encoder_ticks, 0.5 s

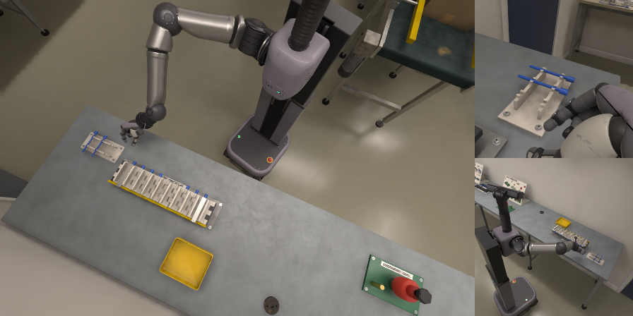R joints 118 49 28 94 40 49 -14, 615 -339 77, 62 16 -77, 25 -97 -1, 12, tips 13 22 105, 13 57 106, 5 37 62, -8 34 55. Torso joints 798. Base. Camera 608 157 912, -25 -13 -96, -62 78 5
3392,2606,2372,3121,2498,2600,1894,12,13,22,105,13,57,106,5,37,62,-8,34,55,798,0,0,2048

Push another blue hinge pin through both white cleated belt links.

3382,2665,2307,2927,2537,2389,1775,13,13,22,105,13,56,106,5,37,62,-8,34,55,798,0,0,2048
